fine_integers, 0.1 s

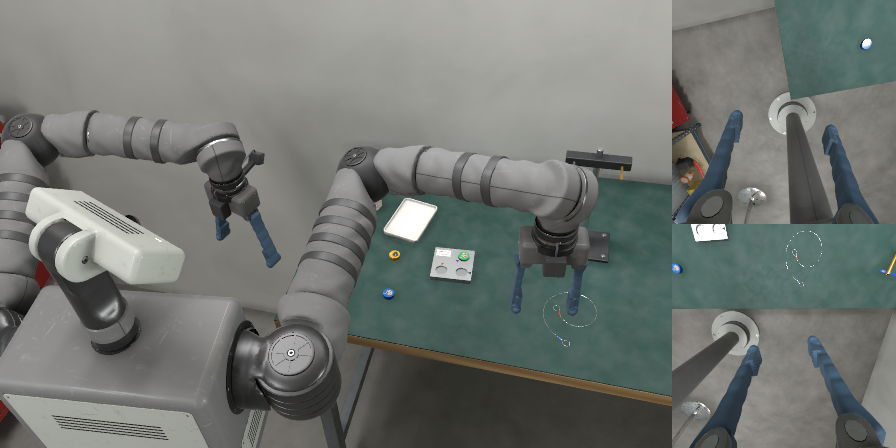R 285 -596 251, 0 0 -100, 3 -100 0, 74. L 410 -34 218, 0 0 -100, -47 -89 0, 124. Camera -468 -476 1180, 69 20 -70, 17 -98 -11
28549,-59565,25054,31410,462,-26,7408,41023,-3401,21790,30477,-7523,64,12400

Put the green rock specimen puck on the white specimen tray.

34628,-56741,22350,31432,1230,117,4090,40907,2829,21785,30872,-5925,46,12400
